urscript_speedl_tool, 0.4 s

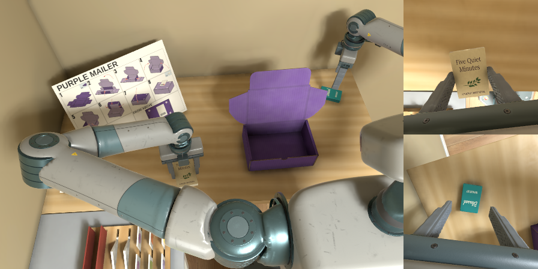R 502 975 913, 0 100 0, -37 0 -93, 82. L -90 999 522, 0 100 0, 98 0 21, 69. Base. Camera 1081, -3 83 56, 100 3 0

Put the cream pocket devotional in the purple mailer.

speedl(in_tool([-0.001, 0.000, 0.000, 0.00, 0.00, 0.00]), a=5) # right
rq_move(91) # right
speedl(in_tool([0.012, 0.093, -0.069, 0.02, 0.00, 0.02]), a=5) # left
rq_move(128) # left
set_base([0.000, 0.000, 0.000])
